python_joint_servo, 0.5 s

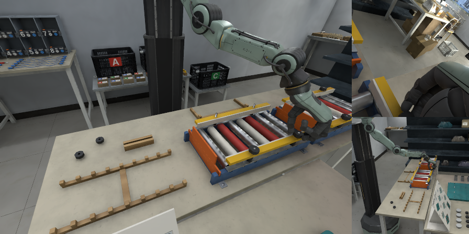R joints -43 39 43 8 -45 -14, 588 529 117, 0 0 -100, 60 80 0, 25, tips 19 32 148, 31 76 150, 8 76 150, -14 48 79. Torso joints 832. Base. Camera 1017 82 487, -81 0 -59, -1 100 2
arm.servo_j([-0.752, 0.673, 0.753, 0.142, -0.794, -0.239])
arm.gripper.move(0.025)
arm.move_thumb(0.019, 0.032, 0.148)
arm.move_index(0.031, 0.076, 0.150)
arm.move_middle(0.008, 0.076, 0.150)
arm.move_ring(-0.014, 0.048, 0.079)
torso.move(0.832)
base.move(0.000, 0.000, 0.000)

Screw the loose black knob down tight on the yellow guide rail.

arm.servo_j([-0.779, 0.658, 0.782, 0.003, -0.797, -0.008])
arm.gripper.move(0.006)
arm.move_thumb(0.023, 0.062, 0.139)
arm.move_index(0.028, 0.061, 0.145)
arm.move_middle(0.007, 0.063, 0.144)
arm.move_ring(-0.014, 0.048, 0.073)
